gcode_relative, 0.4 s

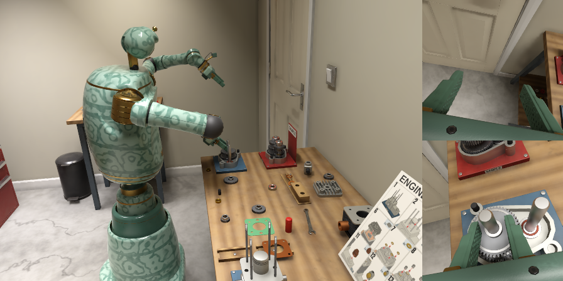R 458 22 79, 72 -1 -69, -2 -100 -1, 33. L 482 413 306, 70 -3 -72, -4 -100 -1, 79. Base. Camera 316 -1413 691, 4 93 -37, 100 -7 -6

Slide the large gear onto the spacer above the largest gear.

T1 G91 G1 X0.0 Y-0.5 Z7.8 A0.0 B0.0 C0.0 S38.2
